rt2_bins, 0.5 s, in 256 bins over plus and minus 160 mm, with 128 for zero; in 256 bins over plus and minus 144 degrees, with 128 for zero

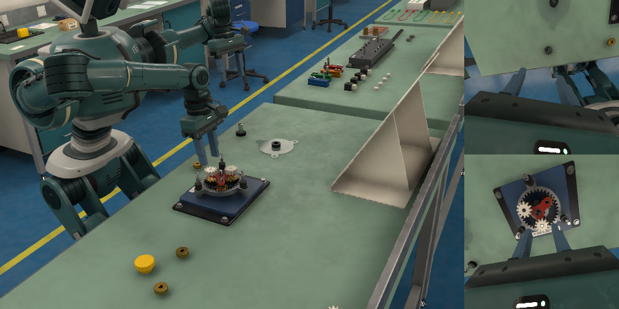R 430 -57 112, 11 0 -99, -5 -100 -1, 39. L 272 326 186, 19 -8 -98, -36 -93 0, 61. Base. Camera 1059 -915 669, -48 74 -46, 85 52 -6

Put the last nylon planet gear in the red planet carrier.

0 128 128 155 128 128 128 164 128 128 128 128 128 128 113 128 128 128
